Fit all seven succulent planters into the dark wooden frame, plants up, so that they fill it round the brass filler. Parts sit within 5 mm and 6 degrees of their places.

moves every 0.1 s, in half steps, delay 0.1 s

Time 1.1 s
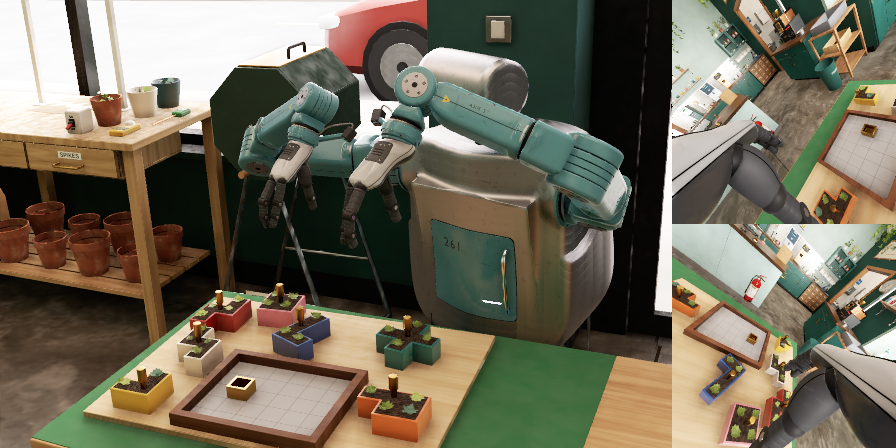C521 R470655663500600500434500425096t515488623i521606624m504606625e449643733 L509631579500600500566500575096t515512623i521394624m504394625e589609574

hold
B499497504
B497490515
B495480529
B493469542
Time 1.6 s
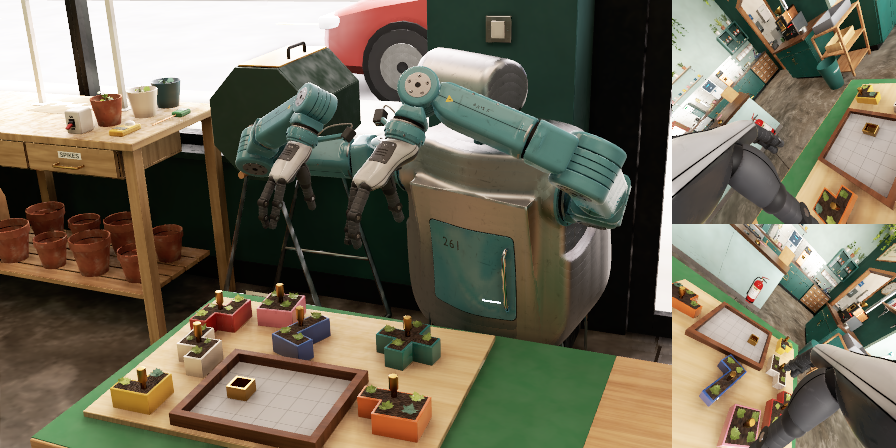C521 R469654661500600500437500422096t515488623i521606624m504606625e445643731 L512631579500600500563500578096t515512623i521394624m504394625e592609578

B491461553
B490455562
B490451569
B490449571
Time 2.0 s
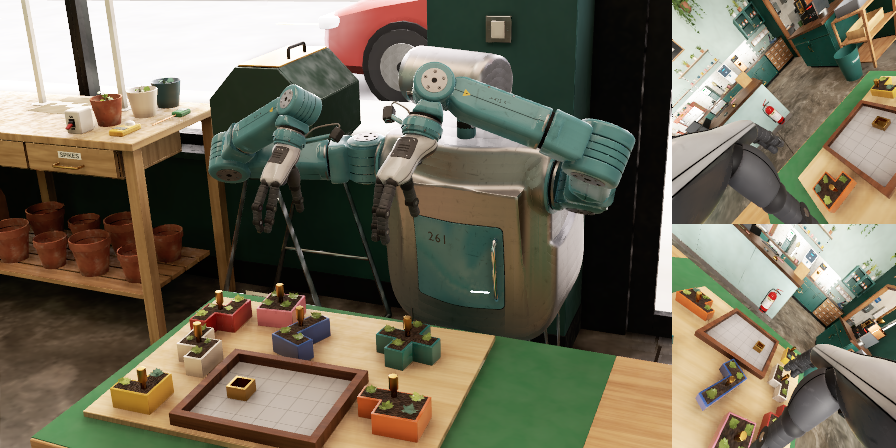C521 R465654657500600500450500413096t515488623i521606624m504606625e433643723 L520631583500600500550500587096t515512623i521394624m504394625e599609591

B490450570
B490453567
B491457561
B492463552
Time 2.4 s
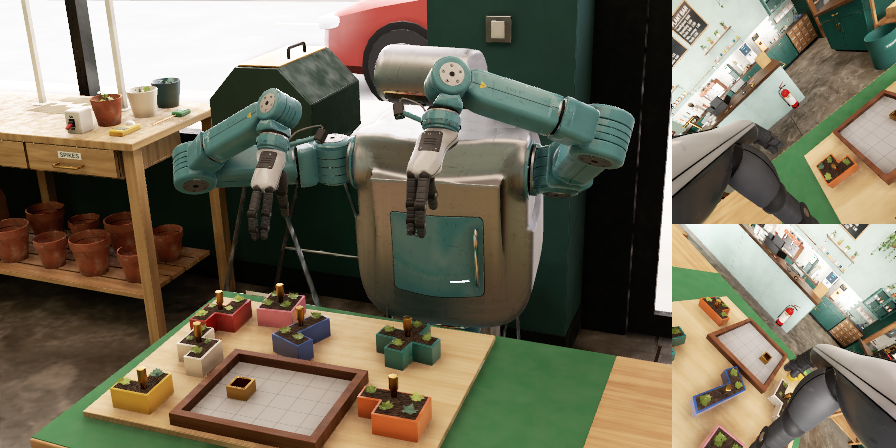C521 R461654650500600500470500405096t515488623i521606624m504606625e416643707 L531631589500600500530500595096t515512623i521394624m504394625e607609615

B494472540
B496481527
B498491513
hold
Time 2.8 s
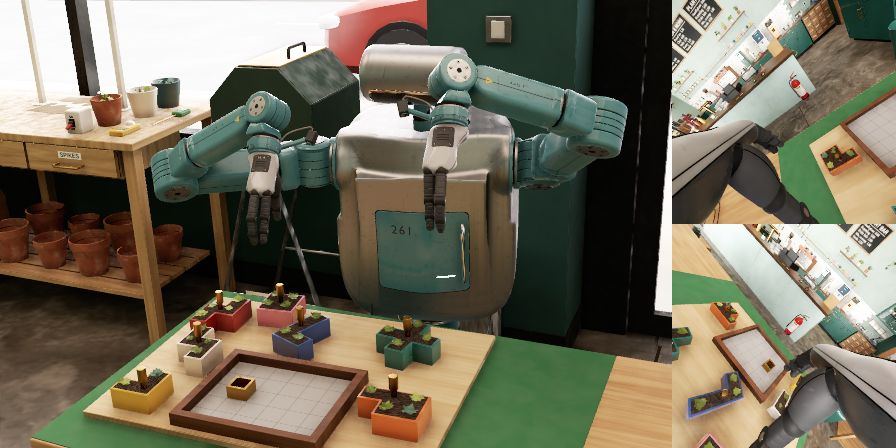C521 R460655646500600500481500402096t515488623i521606624m504606625e407643695 L536631593500600500519500598096t515512623i521394624m504394625e608609630

hold
hold
hold
hold
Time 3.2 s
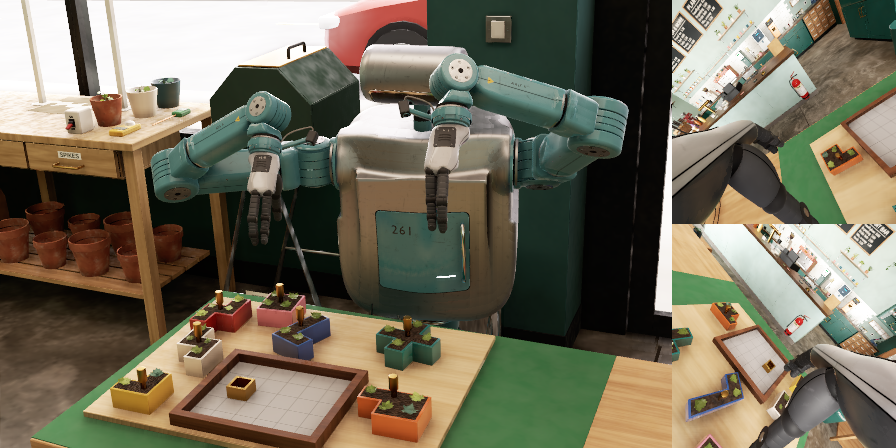C521 R460655646500600500481500402096t515488623i521606624m504606625e407643696 L536631593500600500519500598096t515512623i521394624m504394625e609609629

hold
hold
hold
Ri501500500
Ri502500500m501500500
Ri502500500m502500500
Rm502500500
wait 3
R494506502500494500500t500501500i501497501m500499500 L510500505
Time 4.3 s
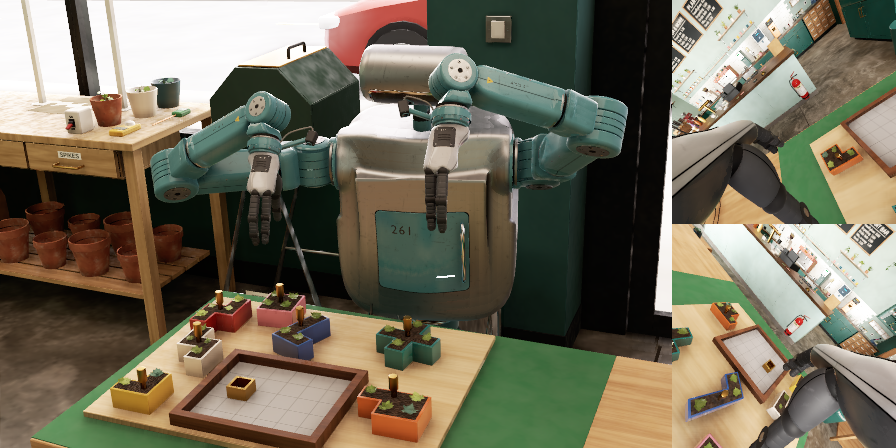C521 R460654646500600500481500402096t515488623i523606624m506606625e407643696 L536631593500600500519500598096t515512623i521394624m504394625e608609629

R485514507500484500500t500506501i501490501m500493500 L525500511
R473528513500472500500t500511501i500486501m500488500 L546500523
R462540519500458500500t500515501i500488500m500488500 L566500533
R453550522500446500500t500513500i500489500m500488500 L585498539
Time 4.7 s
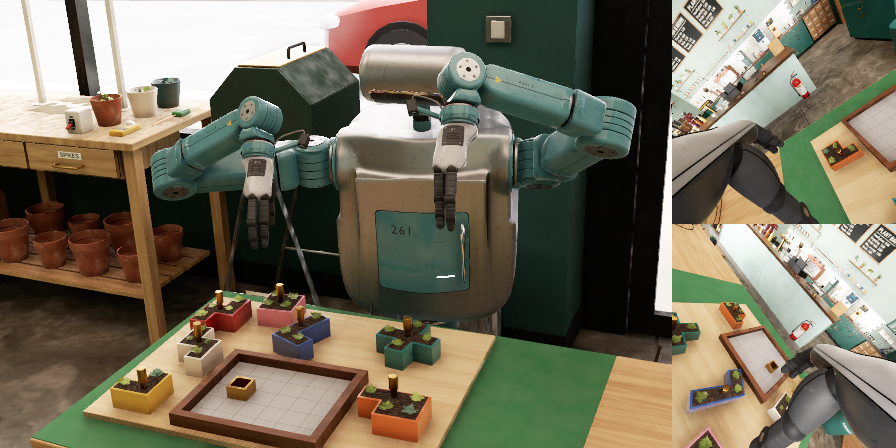C521 R456659648500600500497500400084t515496624i524593626m506597625e404644714 L543631596500600500519500598096t515512623i521394624m504394625e618611631

R446556527500438500500t500512500i500489500m500488500 L595498544
R441558526500434500500t500513500i500489500m500488500 L600500547e591514539
R439558525497434499500t500513500i500489500m500488500e524472578 L600502547
R439558525497436499500t500511500i500488500m500488500e514494542 L600500547
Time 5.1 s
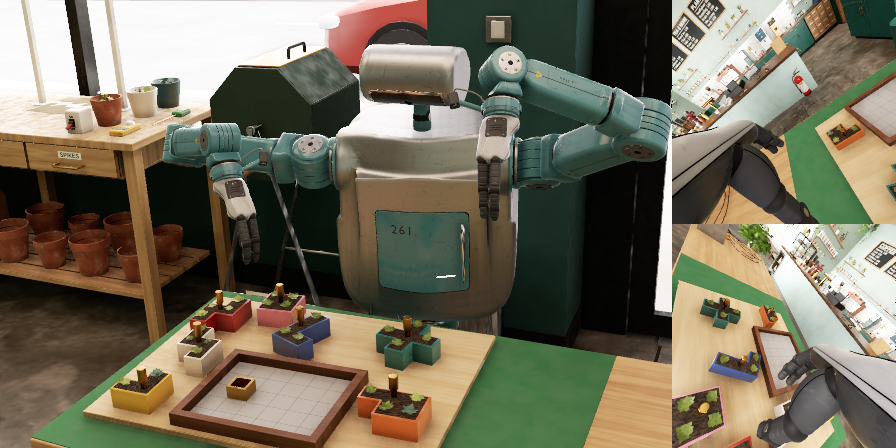C521 R446670653500600501536501407058t515510624i524581626m506584625e407637738 L561631605500600500519500598096t515512623i521394624m504394625e632613636

R442554523498440501500t500509500i500494500m500488500 L600500547
R450548521499454503500t500507500i500494500m500495500 L597500546
R460542518499468503500t500503500m500495500 L592500543
R473530513501482502500t500500499i500499500m500499500 L580500539500498500500
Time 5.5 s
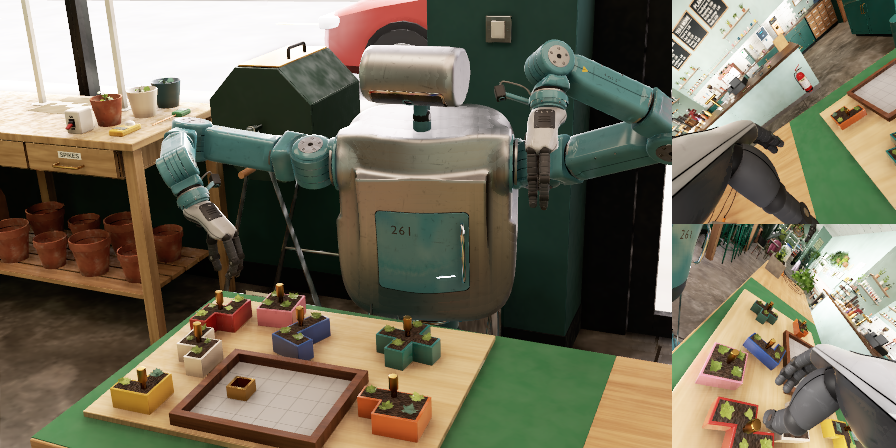C521 R434681658501600500570499429033t515522625i524571626m506571625e408637743 L582631615500600500519500598096t515512623i521394624m504394625e650620648

R484518508t500504499i500497499m500496499 L563500532
R491508503t500501500i500499500m500499500 L542500520
Rt500502500i500497500m500498500 L525500511
Rt500507499i499496499m500496499 L512500504
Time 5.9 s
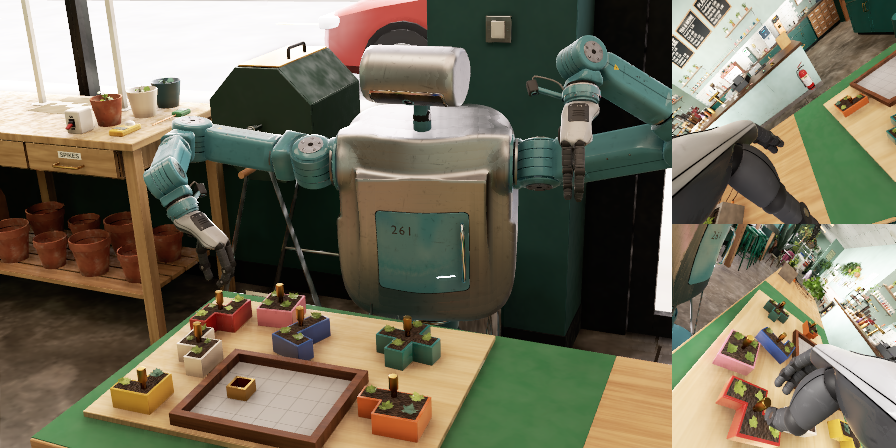C521 R429686660500600500576500435028t515525624i524568625m506568625e409637744 L597631622499600499519501598096t515512623i521394624m504394625e660626658

Rt500500501i500501500m500501500
Rm500502500
Rt500497501
R502502499t500499500
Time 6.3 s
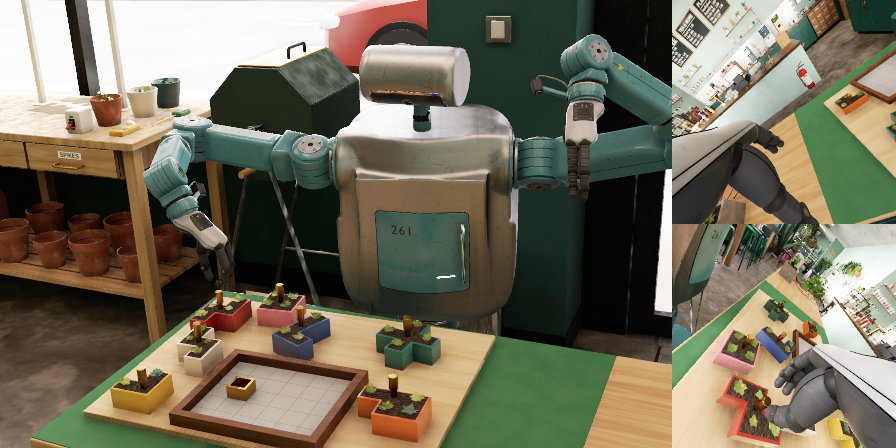C521 R429686660500600500576500435027t515526625i524568625m506568625e409637744 L598631622499600500519500598096t515512623i521394624m504394625e660626658

R502514499
R500528500
R501542502
R503550501
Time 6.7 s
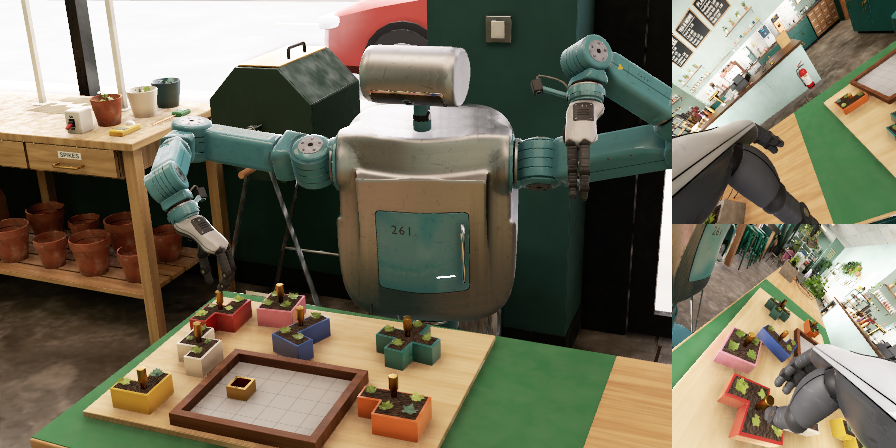C521 R429689660500600500576500435028t515525625i524568625m506569625e409637744 L598631622499600500518500598096t515512623i521394624m504394625e660626658

R503540501
R502524499
R502512499
hold
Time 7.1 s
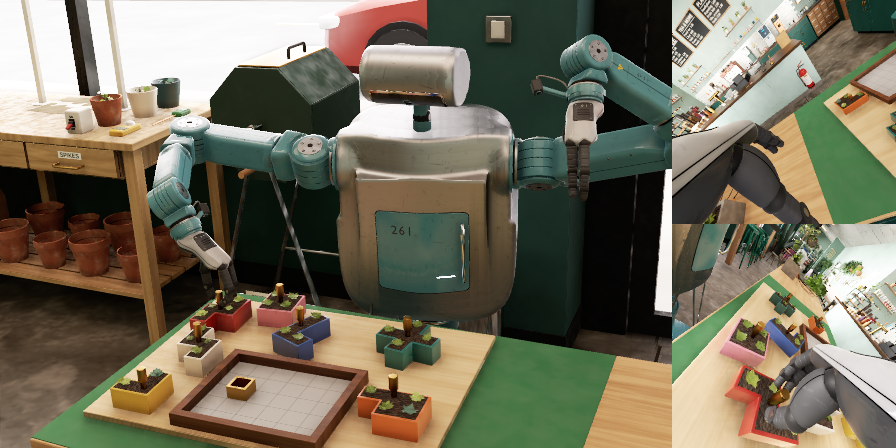C521 R430697660500600500576500435028t515525625i524568625m506569625e408637743 L598631622500600500518500598096t515512623i521394624m504394625e660626658

R500500500
R500498500499500498500
hold
R498500501
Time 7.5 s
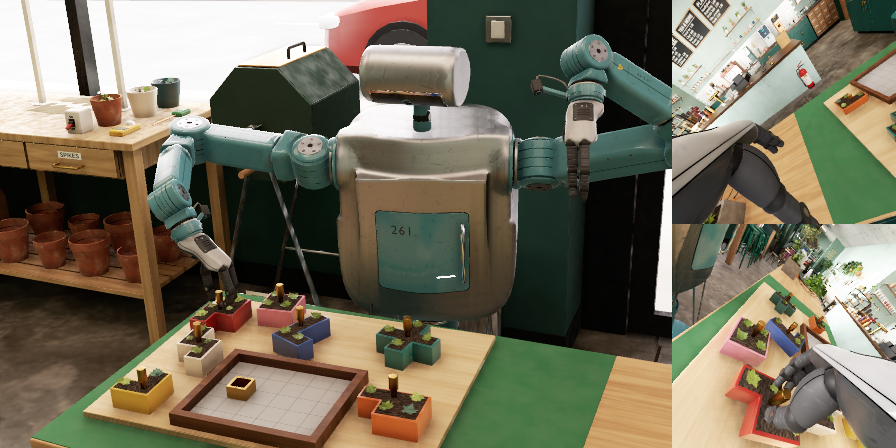C521 R430697660501600500576499435028t515525625i524568625m506569625e408637743 L598631622500600500518500598096t515512623i521394624m504394625e660626658

hold
Rt500504500i500497500m500498500
Rt500506500i500495500m500496500
Ri500495500m500496500
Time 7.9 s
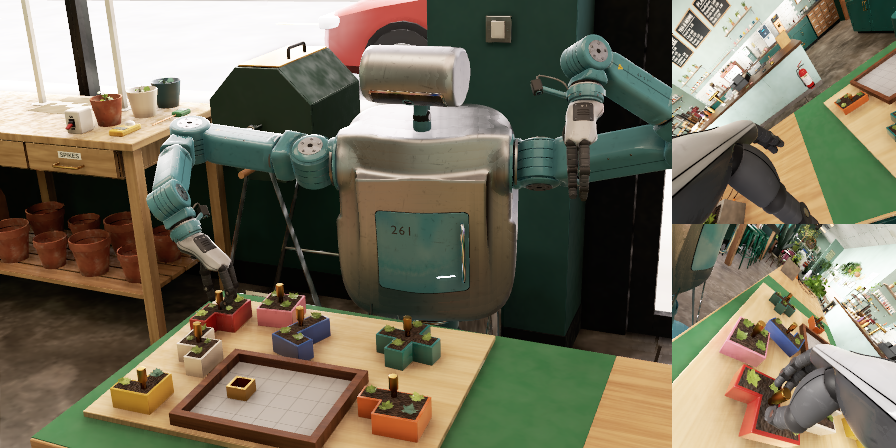C521 R430698660501600500576499435025t515527625i524567625m506568625e408637743 L598631622500600500518500598096t515512623i521394624m504394625e660626658

Rt500505500i500495500m500496500
Rt500505500i500495500m500496500
Rt500505500i500494500m500496500
Rt500503500i500494500m500495500
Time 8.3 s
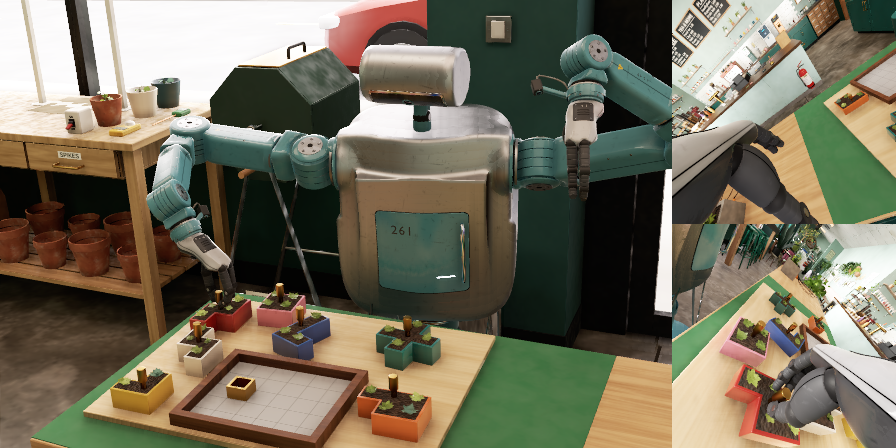C521 R430698660501600500576499435014t515533625i524561626m506563625e408637743 L598631622500600500518500598096t515512623i521394624m504394625e660626658

Rt500500499i500494499m500495500
Ri500499499m500495500
Rt500506498i499497499m500499499
Rt501514496i498494498m500497498
Rt501518495i498492498m500496497
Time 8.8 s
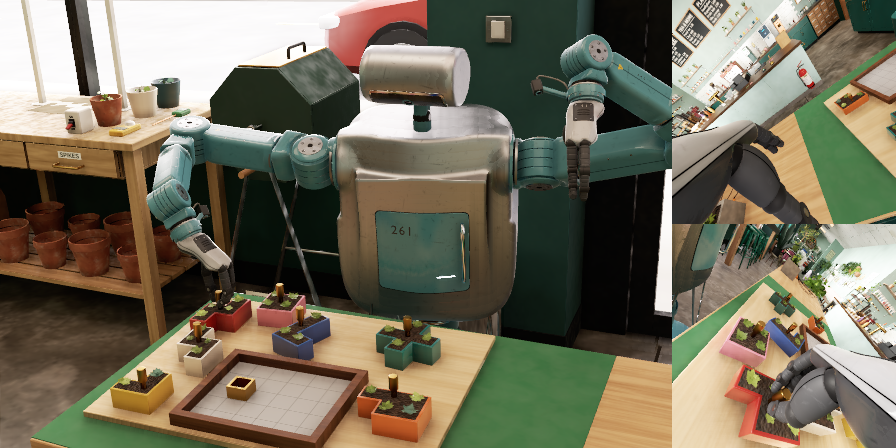C521 R430698660501600500576499435010t515533624i524557625m506558625e408637743 L598631622500600500518500598096t515512623i521394624m504394625e660626658

Rt501516496
R502492499m500495498
R502484499
R500468500t502514495i498491497m500493497
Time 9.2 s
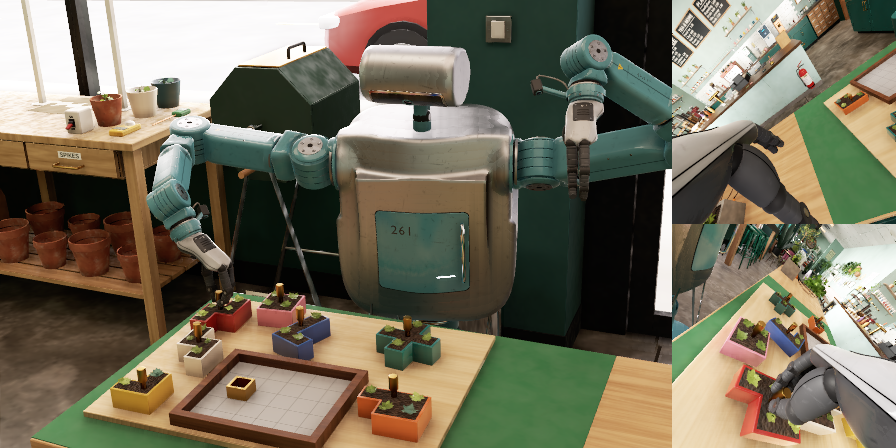C521 R430697660501600500576500435007t515536625i524557626m506559625e408637743 L598631622500600500518500598096t515512623i521394624m504394625e660626658

R500454500
R500436500t502515494i498490496
R500426500t503517494m499492496
R500426500t503519493i498489496m499491496
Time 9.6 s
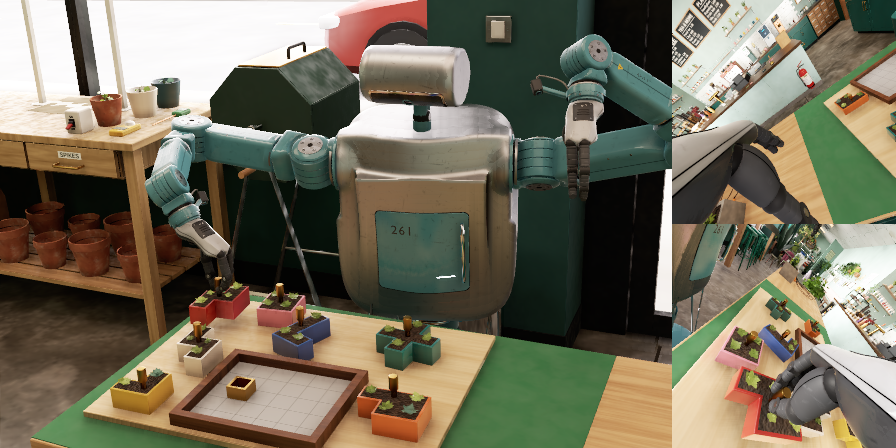C521 R430686660501600500576499435007t515536624i524557626m507559625e409636744 L598631622500600500518500598096t515512623i521394624m504394625e660626658

R502436499
R500456500
R500472500
R500486500
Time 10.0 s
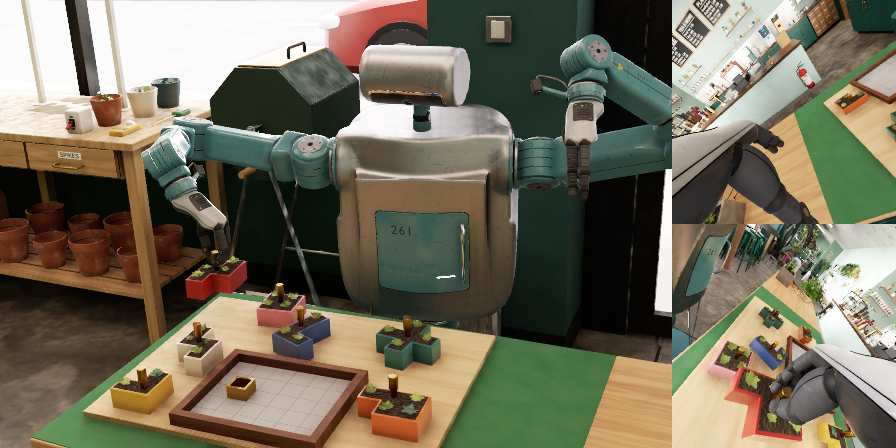C521 R430675660501600500576500435006t515536624i525556626m506559625e409636743 L598631622500600500518500598096t515512623i521394624m504394625e660626658

hold
hold
R503500489500506500500
R507498477500514500500
